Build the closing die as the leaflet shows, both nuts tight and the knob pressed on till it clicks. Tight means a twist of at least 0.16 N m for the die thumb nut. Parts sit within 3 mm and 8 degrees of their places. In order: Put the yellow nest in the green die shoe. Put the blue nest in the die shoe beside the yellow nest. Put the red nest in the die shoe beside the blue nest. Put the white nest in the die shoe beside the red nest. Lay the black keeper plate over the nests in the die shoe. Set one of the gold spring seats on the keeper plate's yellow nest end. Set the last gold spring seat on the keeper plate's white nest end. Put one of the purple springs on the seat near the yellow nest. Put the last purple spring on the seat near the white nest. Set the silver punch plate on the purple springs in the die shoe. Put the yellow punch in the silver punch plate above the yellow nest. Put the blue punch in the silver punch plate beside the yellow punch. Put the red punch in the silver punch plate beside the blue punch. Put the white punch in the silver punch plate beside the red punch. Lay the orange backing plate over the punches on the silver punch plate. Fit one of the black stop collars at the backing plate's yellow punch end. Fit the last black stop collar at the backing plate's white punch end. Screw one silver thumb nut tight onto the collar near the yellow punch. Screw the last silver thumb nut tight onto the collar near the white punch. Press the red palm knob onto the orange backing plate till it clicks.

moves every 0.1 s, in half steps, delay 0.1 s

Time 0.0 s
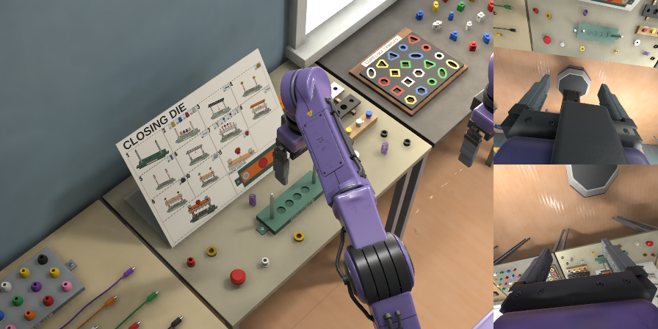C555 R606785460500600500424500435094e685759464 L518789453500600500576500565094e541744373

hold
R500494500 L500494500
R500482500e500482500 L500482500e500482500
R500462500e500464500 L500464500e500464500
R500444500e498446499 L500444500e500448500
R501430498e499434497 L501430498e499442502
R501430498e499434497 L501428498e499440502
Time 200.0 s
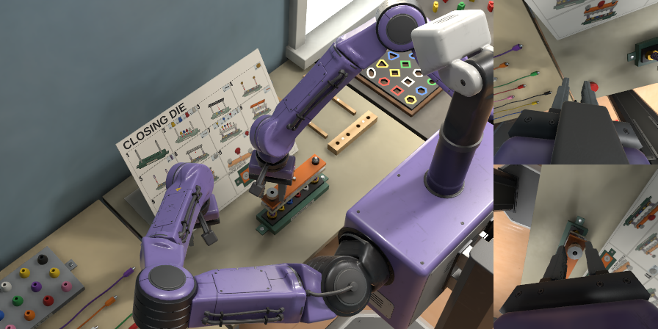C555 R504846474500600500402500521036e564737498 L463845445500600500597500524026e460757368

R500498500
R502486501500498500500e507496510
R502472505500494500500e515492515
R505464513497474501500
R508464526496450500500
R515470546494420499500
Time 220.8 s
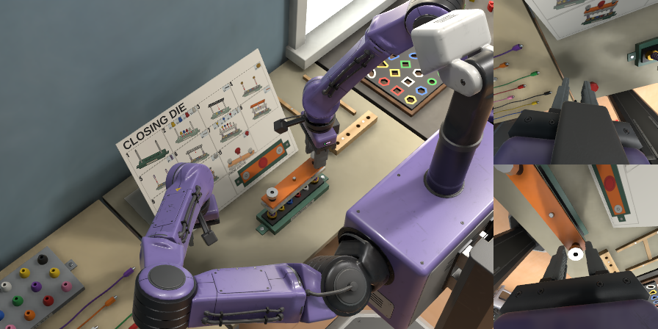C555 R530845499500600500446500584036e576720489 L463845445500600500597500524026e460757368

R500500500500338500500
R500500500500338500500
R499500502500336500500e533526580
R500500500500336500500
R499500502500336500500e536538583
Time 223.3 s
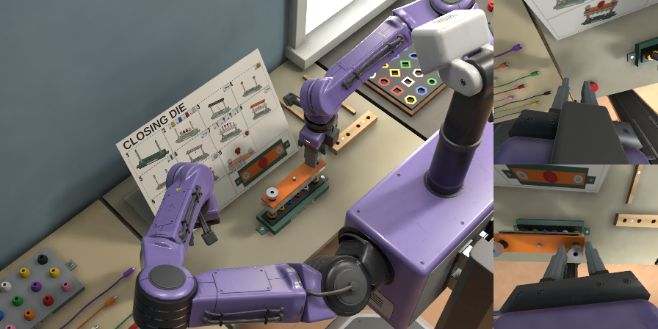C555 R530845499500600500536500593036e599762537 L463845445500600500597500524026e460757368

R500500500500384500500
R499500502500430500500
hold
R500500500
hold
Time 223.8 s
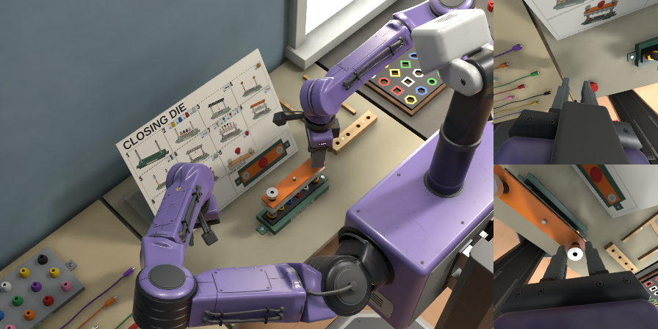C555 R530845499500600500486500599036e600766538 L463845445500600500597500524026e460757368

hold
R500500500500500500464
hold
hold
hold
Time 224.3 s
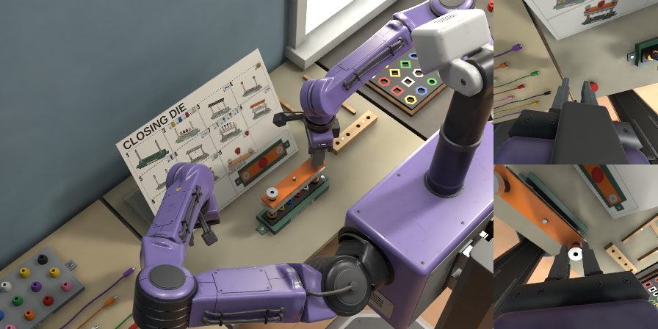C555 R530845499500600500486500599026e600766538 L463845445500600500597500524026e460757368

R501500503500508500500
R499500502500548500500e500494500
R499500502500594500500
R499500502500634500500
R499500502500654500500e491460490
R500500500500662500500
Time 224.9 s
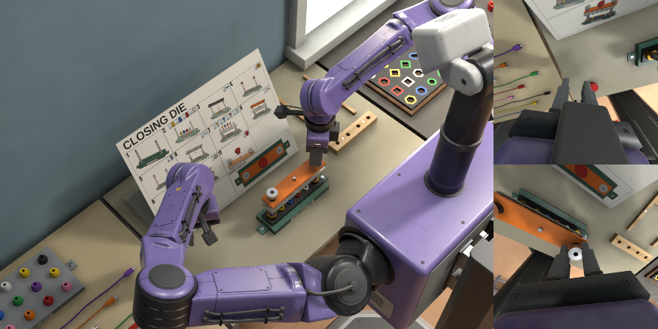C555 R530845499500600500530500595026e599762537 L463845445500600500597500524026e460756368

R500500500500664500500e492460488
R500500500500664500500
R500500500500664500500
R500500500500664500500e485450478
R500500500500664500500
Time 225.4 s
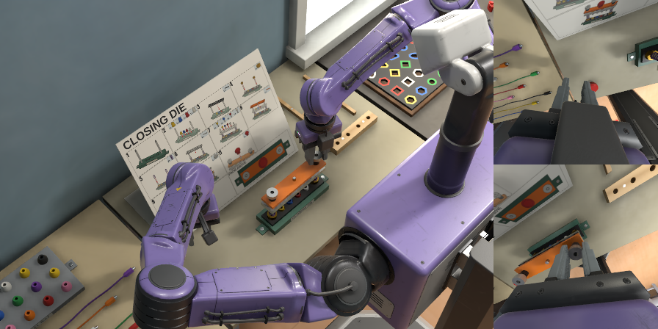C555 R530845499500600500598500520026e597753534 L463845445500600500597500524026e460757368

R500500500500664500500e484452476
R500500500500664500500
R500500500500664500500e480448467
R498500499500664500500
R498500499500666500500e476446459
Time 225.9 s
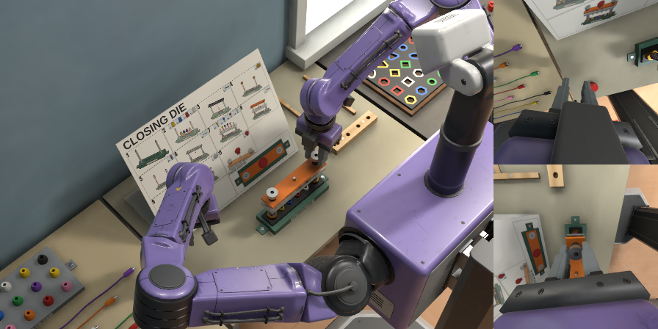C555 R530845499500600500565500424026e593744528 L463845445500600500597500524026e460757368

R498500499500666500500
R497500501500666500500
R497500501500664500500e471444441
R497500501500664500500
R497500501500664500500e470450434
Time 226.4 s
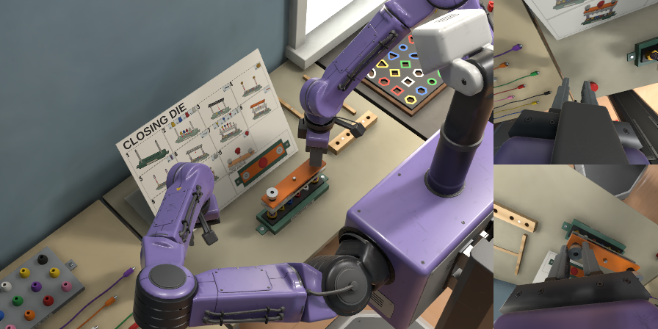C555 R530845499500600500464500407026e588733518 L463845445500600500597500524026e460757368

R499500502500664500500
R499500502500664500500
R499500502500664500500e467460422
R499500502500664500500
R499500502500664500500e467472422
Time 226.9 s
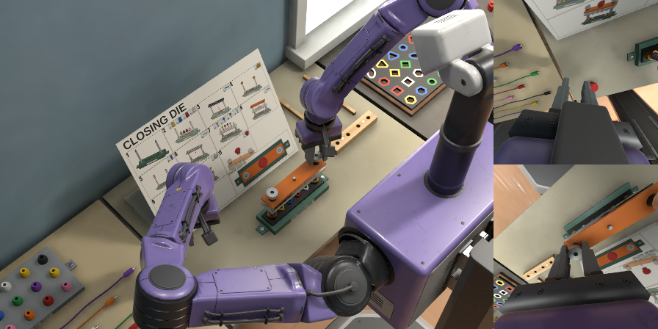C555 R530846499500600500401500486026e582724504 L463845445500600500597500524026e460757368

R499500502500664500500
R499500502503664499500e468482423
R499500502503664499500
R499500502501664498500
R499500502501656498500
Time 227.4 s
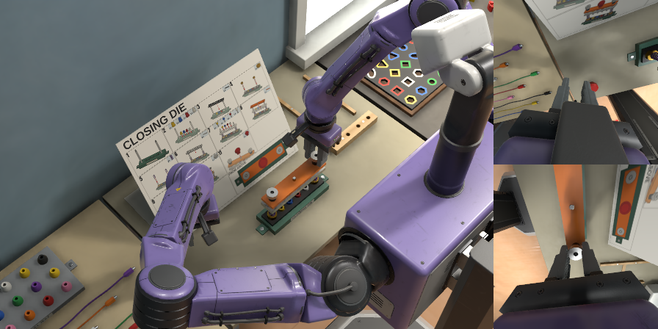C555 R530846499500600500440500580026e576721490 L463845445500600500597500524026e460757368

R499500502500618500500
hold
hold
hold
hold
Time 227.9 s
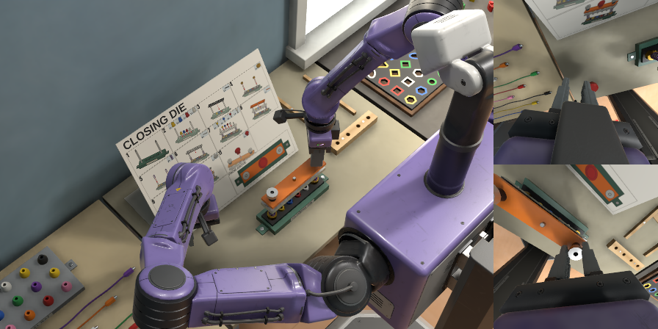C555 R530846499500600500498500600026e573720483 L463845445500600500597500524026e460757368

hold
R500500500500500500510
hold
hold
hold
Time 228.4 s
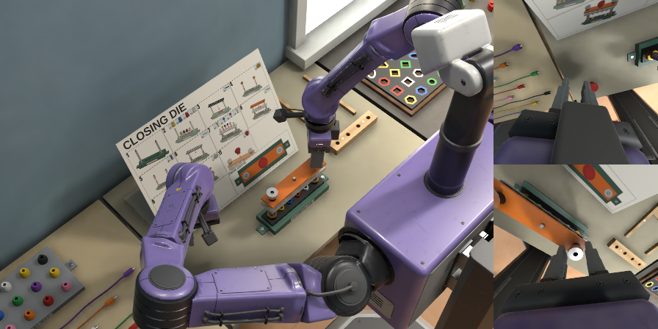C555 R530846499500600500499500600036e573720483 L463845445500600500597500524026e460757368

R503500499500490500500
R502500501500450500500e508500526
R502500501500404500500
R500500500500366500500e521506562
R500500500500348500500
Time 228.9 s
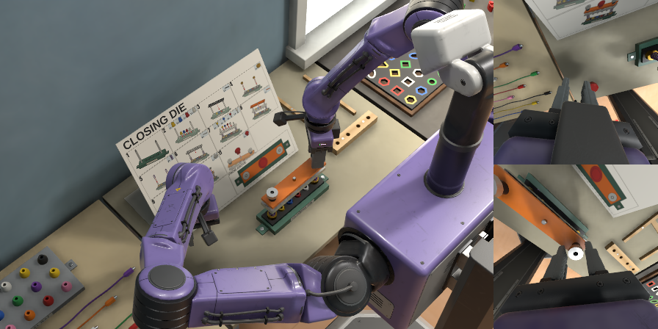C555 R530846499500600500473500596036e575720487 L463845445500600500597500524026e460757368

R500500500500340500500e528512576
R500500500500338500500
R500500500500336500500e533522580
R499500502500338500500
R499500502499338502500e536532581
